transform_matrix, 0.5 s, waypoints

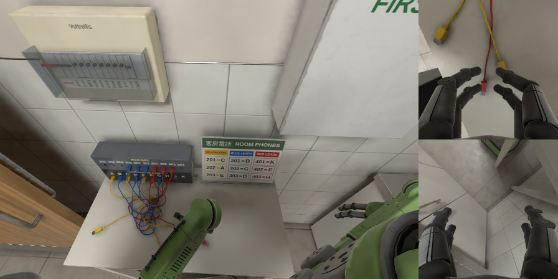R 241 -562 981, 0 0 -100, 77 64 0, 126, tips 18 -74 147, 18 74 147, -18 74 147, -18 -74 147. L 308 22 895, 8 15 -99, 90 -44 0, 24, tips 18 20 147, 18 -20 147, -18 -19 147, -18 19 146. Base. Camera 109 -10 1657, 66 -7 -75, -11 -99 0
right matrix: -0.641 0.768 0.004 0.241 0.768 0.641 0.002 -0.562 -0.001 0.004 -1.000 0.981; gripper: 0.126; thumb: 0.018 -0.074 0.147; index: 0.018 0.074 0.147; middle: -0.018 0.074 0.147; ring: -0.018 -0.074 0.147
left matrix: 0.434 0.897 0.077 0.308 0.885 -0.441 0.151 0.022 0.169 0.002 -0.986 0.895; gripper: 0.024; thumb: 0.018 0.020 0.147; index: 0.018 -0.020 0.147; middle: -0.018 -0.019 0.147; ring: -0.018 0.019 0.146
base: 0.000 0.000 0.000

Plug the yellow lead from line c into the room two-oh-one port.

right matrix: -0.641 0.768 0.003 0.242 0.768 0.641 0.002 -0.562 -0.001 0.004 -1.000 0.980
left matrix: 0.271 0.963 0.005 0.357 0.963 -0.271 -0.003 0.047 -0.001 0.005 -1.000 0.889; gripper: 0.022; thumb: 0.018 0.019 0.147; index: 0.018 -0.019 0.147; ring: -0.018 0.019 0.147
